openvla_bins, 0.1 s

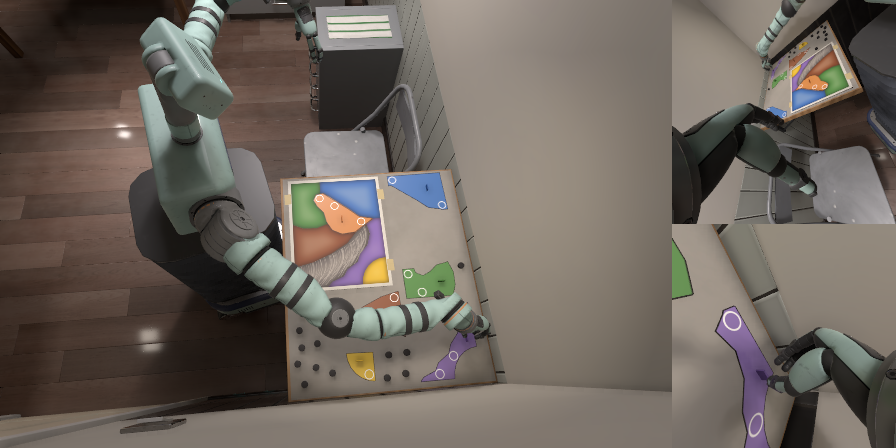R 377 308 1073, 1 67 75, 99 -10 8, 17, tips 13 25 104, 18 54 106, 3 54 105. L -84 -509 1113, -4 36 93, -57 -78 28, 81, tips 13 10 103, 18 -89 104, 3 -90 105. Base. Camera 1137, 4 -36 -93

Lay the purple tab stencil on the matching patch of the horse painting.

128 128 128 128 128 128 55 128 128 128 128 128 128 128 128 128 128 128 128 128 128 128 255 128 128 128 128 128 128 128 128 128 128 128 128
